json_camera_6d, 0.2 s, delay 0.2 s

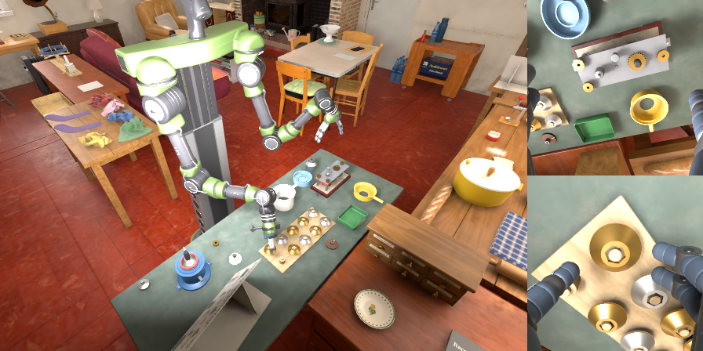R 27 304 1231, 3 76 65, -17 -64 75, 62, tips 0 -40 145, 12 40 147, -12 39 146. L 349 -211 1449, 3 75 66, 91 -29 29, 126, tips 0 75 145, 12 -74 147, -12 -74 147. Base. Camera 1875, -3 -75 -66
{"right": {"position": [0.027, 0.304, 1.231], "rotation": [-0.985, 0.133, -0.110, -0.170, -0.640, 0.749], "gripper": 0.062, "thumb": [0.000, -0.040, 0.145], "index": [0.012, 0.040, 0.147], "middle": [-0.012, 0.039, 0.146]}, "left": {"position": [0.349, -0.211, 1.449], "rotation": [-0.411, -0.591, 0.694, 0.911, -0.292, 0.290], "gripper": 0.126, "thumb": [0.000, 0.075, 0.145], "index": [0.012, -0.074, 0.147], "middle": [-0.012, -0.074, 0.147]}, "base": [0.000, 0.000, 0.000]}

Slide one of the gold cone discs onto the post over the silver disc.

{"right": {"position": [0.029, 0.333, 1.255], "rotation": [-0.984, 0.134, -0.121, -0.179, -0.645, 0.743], "gripper": 0.062, "thumb": [0.000, -0.040, 0.145], "index": [0.012, 0.039, 0.147], "middle": [-0.012, 0.039, 0.147]}, "left": {"position": [0.350, -0.211, 1.449], "rotation": [-0.411, -0.591, 0.694, 0.911, -0.293, 0.290], "gripper": 0.126, "thumb": [0.000, 0.075, 0.145], "index": [0.012, -0.074, 0.147], "middle": [-0.012, -0.074, 0.147]}, "base": [0.000, 0.000, 0.000]}
